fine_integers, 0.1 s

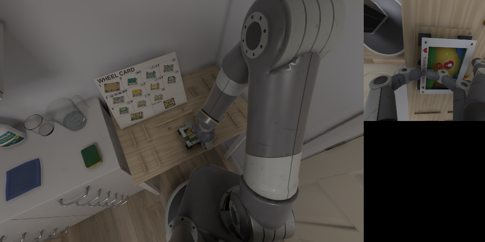R 339 200 45, 4 5 -100, 68 73 7, 7, tips 0 -17 158, 30 113 166, 0 13 160, -30 113 167. Base. Head 20 62. Camera 0 179 861, 44 16 -88, 35 -94 0
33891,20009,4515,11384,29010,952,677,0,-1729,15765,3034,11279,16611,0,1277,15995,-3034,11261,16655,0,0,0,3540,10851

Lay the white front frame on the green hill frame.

33897,20021,4204,11382,28999,947,266,0,-1601,15688,3034,11336,16543,0,1070,15882,-3034,11246,16668,-9,1,-3,3536,10851
